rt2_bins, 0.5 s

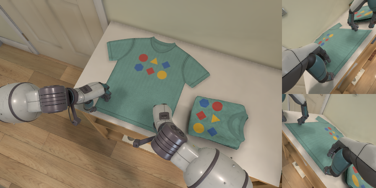R 608 -126 829, 0 0 -100, 92 38 -1, 44, tips 21 26 153, 30 90 154, 6 90 154. L 596 143 829, 0 -1 -100, -94 34 0, 44, tips 21 -26 153, 30 -90 154, 6 -90 154. Base. Camera 361 -210 1743, 34 21 -92, 40 -91 -6

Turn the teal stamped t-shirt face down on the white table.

0 128 128 121 128 128 128 161 128 128 128 128 128 128 128 128 128 127 128 122 128 128 126 161 128 128 128 128 128 128 128 128 128 128 128 128
